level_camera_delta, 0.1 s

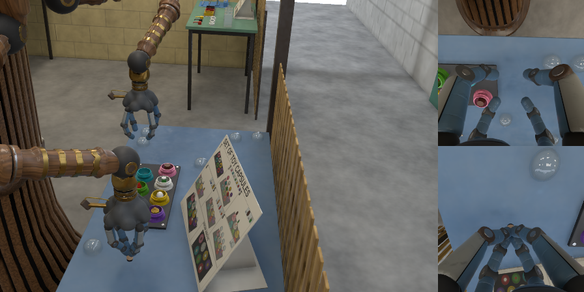R -211 878 970, 0 100 0, 73 0 69, 1, tips 0 -9 179, 10 0 180, 0 12 180, -11 0 180. L -264 824 1575, 0 100 -1, -69 1 73, 69, tips 0 45 179, 44 0 179, 0 -44 179, -45 0 179. Base. Camera 950, 2 49 87, 100 -5 0

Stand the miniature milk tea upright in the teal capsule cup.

R498462530500500500499t500506497i489500494m500491495r511500494 L498501555501500500499t500500500i500500500m500500500r500500500 B500500500
